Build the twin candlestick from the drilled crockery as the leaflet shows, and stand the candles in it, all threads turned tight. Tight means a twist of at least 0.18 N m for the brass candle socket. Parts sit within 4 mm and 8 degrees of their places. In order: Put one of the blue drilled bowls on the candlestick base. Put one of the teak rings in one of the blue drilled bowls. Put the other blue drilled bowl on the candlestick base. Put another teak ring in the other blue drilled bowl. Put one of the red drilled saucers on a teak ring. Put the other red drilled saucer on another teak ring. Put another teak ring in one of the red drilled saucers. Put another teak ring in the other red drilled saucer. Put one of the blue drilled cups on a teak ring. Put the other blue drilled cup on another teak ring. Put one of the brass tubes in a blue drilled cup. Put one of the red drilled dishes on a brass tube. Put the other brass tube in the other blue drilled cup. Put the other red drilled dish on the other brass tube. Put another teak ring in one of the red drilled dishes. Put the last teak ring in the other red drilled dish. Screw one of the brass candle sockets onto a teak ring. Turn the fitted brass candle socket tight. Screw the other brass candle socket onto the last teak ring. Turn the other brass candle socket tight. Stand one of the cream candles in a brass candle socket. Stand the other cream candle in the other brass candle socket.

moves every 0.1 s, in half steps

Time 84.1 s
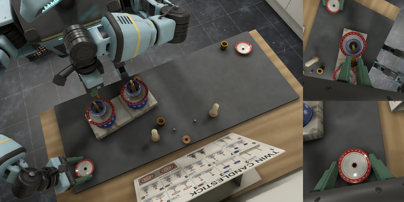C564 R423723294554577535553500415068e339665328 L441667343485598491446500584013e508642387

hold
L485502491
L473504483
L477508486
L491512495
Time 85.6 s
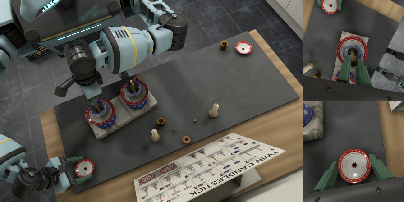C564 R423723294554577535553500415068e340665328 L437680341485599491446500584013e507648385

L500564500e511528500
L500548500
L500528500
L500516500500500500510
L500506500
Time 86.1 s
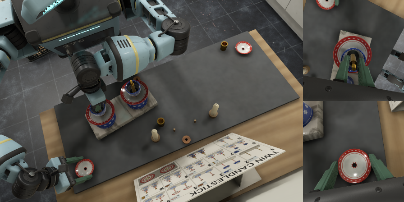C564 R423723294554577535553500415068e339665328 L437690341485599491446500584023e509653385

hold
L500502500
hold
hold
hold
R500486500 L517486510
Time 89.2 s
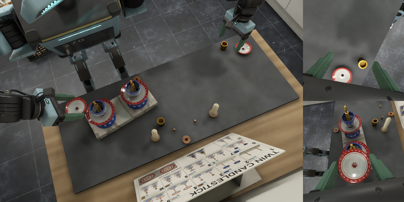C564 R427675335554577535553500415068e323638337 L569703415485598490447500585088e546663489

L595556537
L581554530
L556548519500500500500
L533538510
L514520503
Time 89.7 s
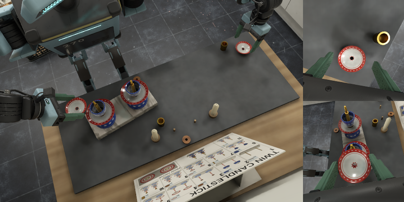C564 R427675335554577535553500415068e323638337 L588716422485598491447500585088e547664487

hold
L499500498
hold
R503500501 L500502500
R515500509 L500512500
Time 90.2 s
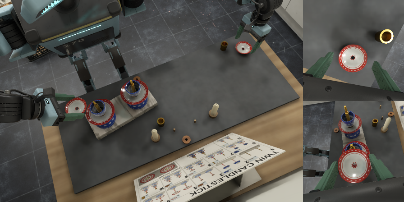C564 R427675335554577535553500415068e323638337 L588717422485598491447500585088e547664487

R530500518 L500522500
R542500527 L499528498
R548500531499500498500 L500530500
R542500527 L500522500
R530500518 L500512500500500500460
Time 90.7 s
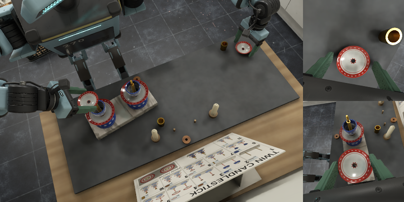C564 R437675341554577534554500416068e331636335 L588723422485598491447500585088e547665487

R515506509 L500504500500500500460
R503512503 L500502500500500500460
R500518500e500500500 L500500500500500500460
R499520498 L500500500500500500490
R500514500 L500502500500500500490
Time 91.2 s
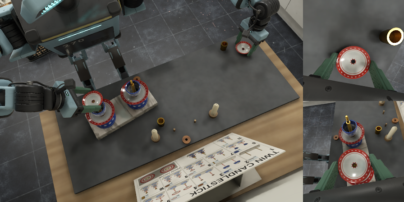C564 R439679342555576534553500415068e333636335 L588724422485598490447500585071e547665486

L500500500500500500490
hold
hold
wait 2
R500514500 L500486500
R500528500 L495470498
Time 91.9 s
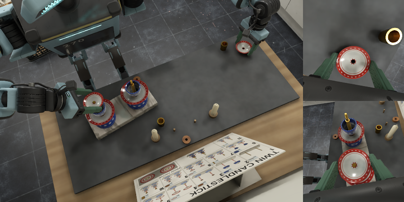C564 R439681342555576534553500415068e332637334 L588722422485598491447500585071e547665486

R500526500 L475454487
R499514498500500500514 L451442473
L426438460
R500502500 L409444452
L401448447500500500500
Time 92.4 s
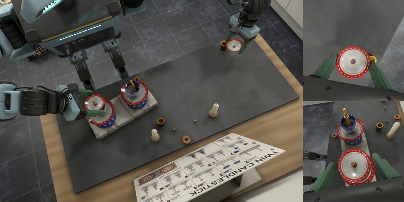C564 R439684342555576534553500415082e333639334 L571708413486599491447500585071e547663488

L398452446
L396454447
L396456447
L396458447
L394460446
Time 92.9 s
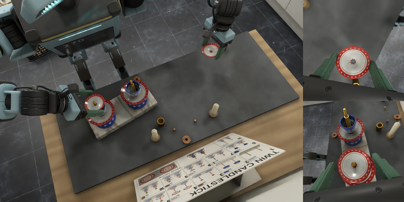C564 R439684342554576534553500415082e333639334 L543695399486599491447500585071e550665479

Re500500500 L394460446e516502426
L394462446
L392462447
L392464447
L392464447
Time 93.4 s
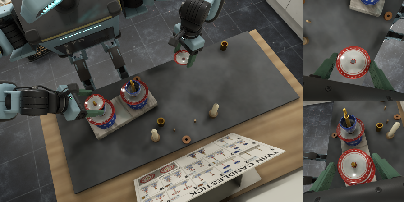C564 R439684342554576534553500415082e333639334 L517686386486599491447500585071e553665455

L394466446e486482388
L392466447e478470390
Re501496502 L392468447e469456398
L400472452e464460407
R500498500 L411476456e462468418
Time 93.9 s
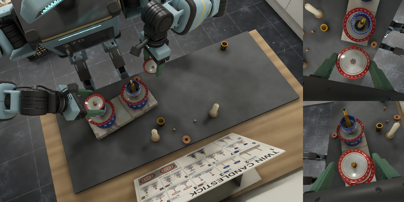C564 R439684342555576534553500415082e333638334 L486677371486599491447500585071e546656426

L433488466
L455494476
L477498488
hold
L500500500
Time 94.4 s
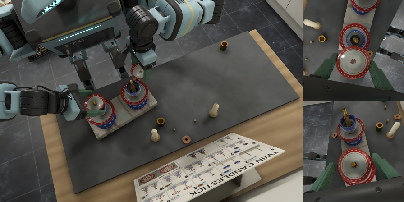C564 R439684342555576534553500415082e333638334 L478676367485599491447500585071e540654415

hold
L497500497
L479500487
L461500476
L455500472
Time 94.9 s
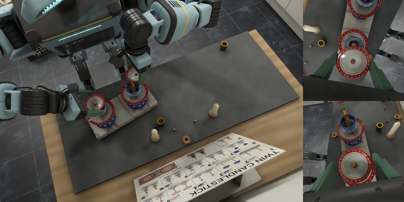C564 R439684342555576534553500415082e333638334 L474676364485599491447499585071e538653411

L461502476
L478506485
L494512496
L500518500
L500522500
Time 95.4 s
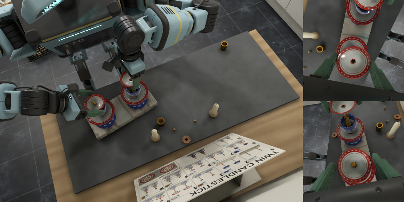C564 R439684342555576534553500415082e333638334 L469679360485599491447500585071e534654407

L500516500
hold
hold
L500514500
L500526500
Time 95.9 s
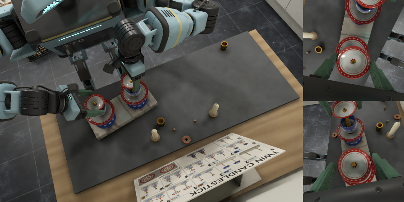C564 R439684342555576534553500415082e333638334 L469682360485599491447500585071e535655407

L500524500
L500512500500500500512
L500506500
hold
hold
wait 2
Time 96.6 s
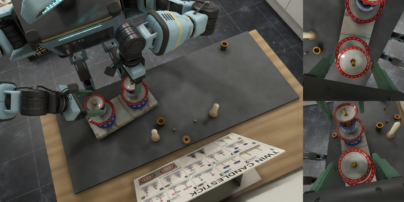C564 R439684342555576534553500415082e333638334 L469685360485599491447500585083e536657407

R501478506500508500500 L517486508
R505460515500520500500 L538474512
R512458547500532500500e490454522 L570470505e527488543
R520470576500540500460e499442529 L591480489500500500466
R527492587500540500460 L590502467
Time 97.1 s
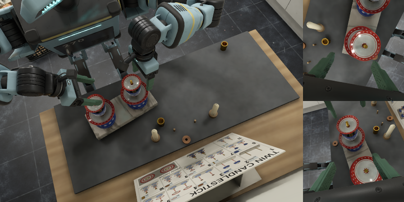C564 R441677351560577522534500406080e331629339 L482680361485598491447500585082e541656415

R530516583500540500461 L579522450
R527528571500536500500e555406552 L565532443499498498500
R522532556502530499500e557438536 L549534448
R522532545502526499500e560470518 L537532454499496498500
R523534542503526501500e565486504 L533532455
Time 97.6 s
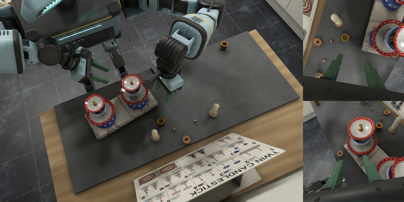C564 R448683369564577502504499400041e345610349 L498687348486599491446500584049e541661415

R531544547501526502500e584516483 L540540446500494500500
R542560556500524500500e605558456 L549552433498490501500
R551572556501518497500e622600445 L552564423500488500500
R555578552501510497500e621602458 L552570419499488498500
R556582543e609586481 L547574423499488498500
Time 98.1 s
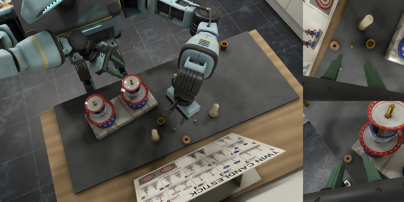C564 R459700383563577492487500401041e373626340 L511701330486599490439499579049e536666408

R554580533e593572499 L541574434497488499500
R544570520e569558503 L530564450497490499500
R530550509e543540503 L517550469497492499500
R518532501e522524501 L506532484
L502514495500498500500
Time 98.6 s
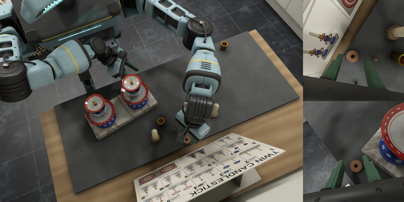C564 R469716388563577491487500401041e389640340 L518717318487598488433500574049e531671401

L499502498
hold
hold
hold
R500512500 L500510500
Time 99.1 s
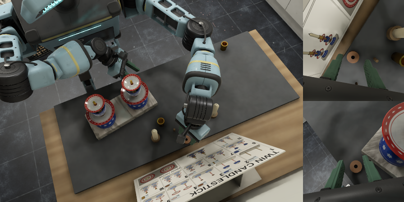C564 R469716388563577491487500401041e389640340 L518717318487599489433500574049e530671401

R499524498 L500522500
R499530498 L502530499
R500528500 L502528499
R500520500e506512499 L500520500
R500512500 L498512501
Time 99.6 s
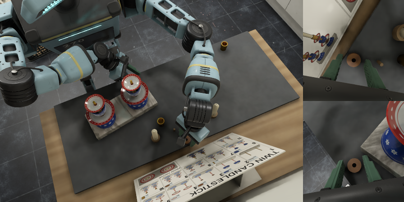C564 R469722388563577491487500401041e391646339 L518723318487599489433500574049e530674401

hold
L500502500
hold
R500500500500500500460 L500500500500500500460
L500502500500500500460
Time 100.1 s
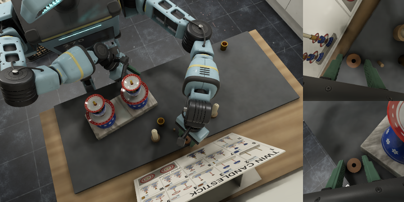C564 R469723388563577491487500401032e391646339 L518724318487598489433500574043e530675401

L500502500500500500460
R500502500 L500500500500500500469
hold
hold
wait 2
R500488500 L500486500
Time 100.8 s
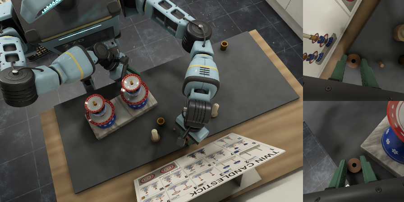C564 R469723388563577491487500401031e391646339 L518724318487599489433500574031e530675401

R498468501 L498468501
R488438498e473448503 L492440512
R477416493e454428505 L481418528
R463400481e427416503 L468406547
R453392466e402424501 L454404564500500500500
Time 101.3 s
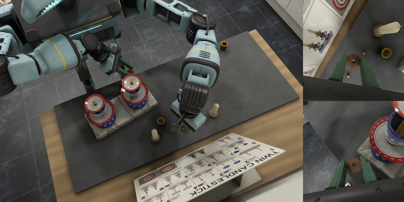C564 R463702385563577491487500401031e381631340 L513704325488598488432501574031e534668405

R443398449e378460485 L443412575
R435408435e364498474 L438420584
R429424422e358520474 L433428586
R426436415e361520491 L430434589
R425446408e364522503 L424442592
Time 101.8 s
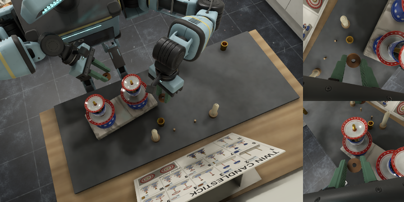C564 R445681366564577492487500401031e346629336 L495684348488598488432501574031e540660414

R426454406e374528511 L421448589
R431468406e393536514 L420458581
R441478410e416538513 L423468568
R465492430e449528507 L438480542
R486504454 L453492518
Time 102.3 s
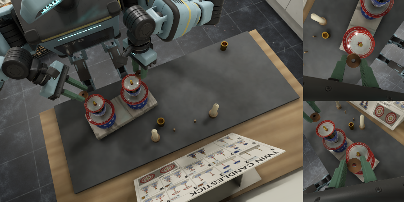C564 R431674344564577492487500401031e320637339 L476676365488599488433500574031e540654414

R496506476 L474498505
hold
R500500500 L498500501498500501500
L500500500
hold
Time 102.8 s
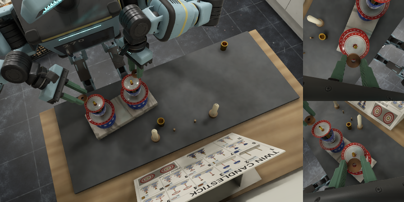C564 R431675342563577491487500401031e320639338 L474675365487598488433500574031e539653413

hold
hold
R518500496 L489502490
R537500495 L477502482e485490480
R541500493 L475502478
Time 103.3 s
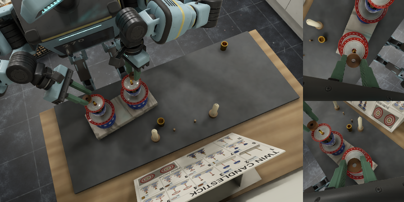C564 R435675342563577492487500401031e324638337 L472676363487598488433500574031e537652410

R533502495 L481502482
R518506496 L487506490
R506512499 L495512498
R500518500 L500518500
R498522501 L502522499
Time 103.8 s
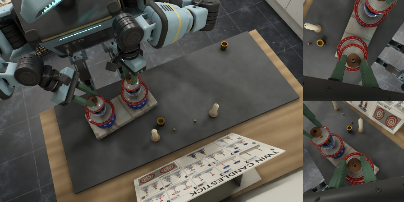C564 R439678341563577491487500401031e328638335 L469679361487598488433500574031e535653408

R498514501 L500514500
hold
R500500500 L500500500
L500500500
R500502500 L500502500
R500510500 L500510500
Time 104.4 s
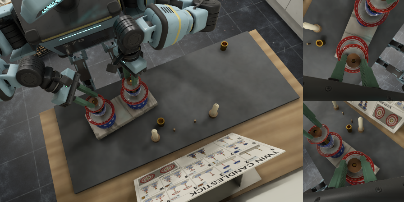C564 R439680341563577491487500401031e328639335 L469680361487598488433500574031e535654408

R500518500 L500518500
R500518500 L500516500
R500510500500500500510 L500510500500500500510
R500504500500500500505 L500506500500500500505
hold
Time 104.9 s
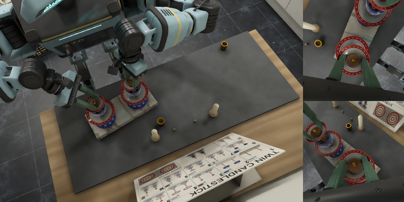C564 R439682341564577491487500401036e328640335 L469683361487598488433500574036e536656408

hold
hold
hold
R501480493500492500500 L511486504504492498500
R504460483500484500500e497492503 L524468505505484496500
R509456455500474500500 L551458491507472495500e509452526
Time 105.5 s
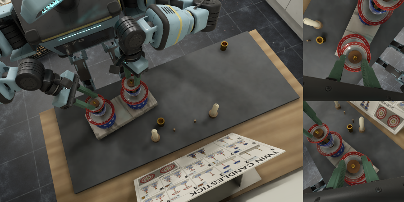C564 R439678339564577495492500400036e327640335 L472680361489599489429500570036e536653409

R516468426500466500503 L575468476508464494500e510458528
R520500406501460497500 L580506459508460494500e506486515
R522532401501458493500 L571548447510460493509
R525556406502458488500 L552574445510458493500
R523568418503460486500 L536588447510458493500
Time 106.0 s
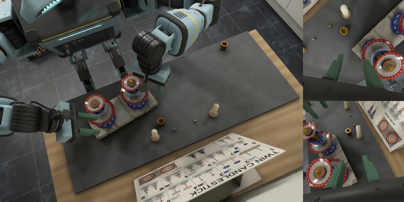C564 R444679319565575517524501403039e337653329 L489682352497600495410499544045e537651411

R520572435504464483500 L524596450509458496500
R515572450504468485500 L516598452506458498500
R511560469504474489500 L509590455502462499500
R507544486503482492500 L504580459500468500500
R502524495 L502562469499474498500
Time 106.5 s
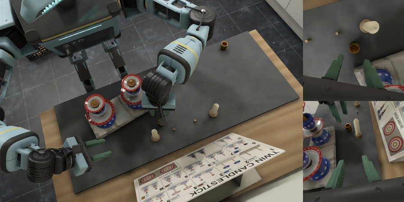C564 R448697305565564541553501415039e350669327 L494709338499600501400499505045e533662404

L500542480497482499500
R500498500 L498520490
L499508498500498500500
L500500500
hold
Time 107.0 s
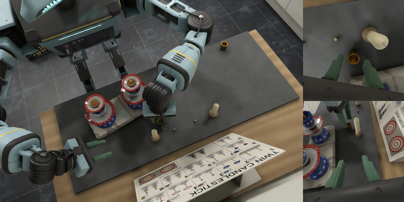C564 R448698305565564541553500415039e350670327 L494715336500600501400500496045e532665402

L500500500
L500510500
L500520500
L500526500
L500526500
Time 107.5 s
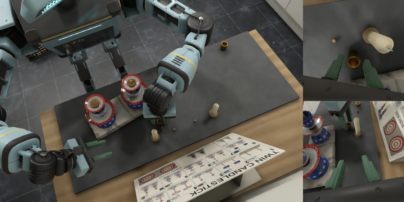C564 R448698305565564541553500415039e350669327 L494719335500600501400500496045e532667402

L500520500
L500512500
hold
hold
L500500500500500500460
L500500500500500500460
